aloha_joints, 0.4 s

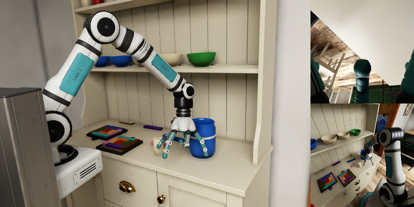R joints 34 28 106 -12 57 71, 424 -300 54, -26 -4 -97, -12 -99 8, 140, tips 0 -119 127, 111 -37 130, 55 76 145, 13 -17 93, -89 -29 145. Torso joints 673. Base. Camera -454 -653 489, 86 46 -23, 45 -89 -6
[0.595, 0.491, 1.856, -0.216, 0.998, 1.241, 0.88, 0.000, -0.119, 0.127, 0.111, -0.037, 0.130, 0.055, 0.076, 0.145, 0.013, -0.017, 0.093, -0.089, -0.029, 0.145, 0.673, 0.000, 0.000, 0.000]

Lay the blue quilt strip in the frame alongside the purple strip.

[0.605, 0.510, 1.823, -0.215, 1.008, 1.243, 0.89, 0.000, -0.119, 0.128, 0.108, -0.034, 0.131, 0.055, 0.076, 0.145, 0.013, -0.017, 0.093, -0.089, -0.029, 0.145, 0.673, 0.000, 0.000, 0.000]
